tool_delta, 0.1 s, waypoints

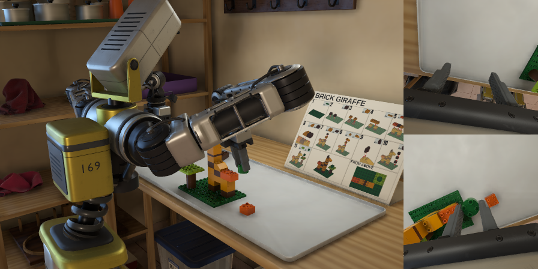R 105 421 1161, 22 97 11, 42 0 -91, 30. L -168 423 1471, 0 100 0, 59 -1 -81, 74. Base. Camera 549, -1 27 96, 100 3 0

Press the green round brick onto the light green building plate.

R441455476498499504490 L501490509501500499500 B500500500
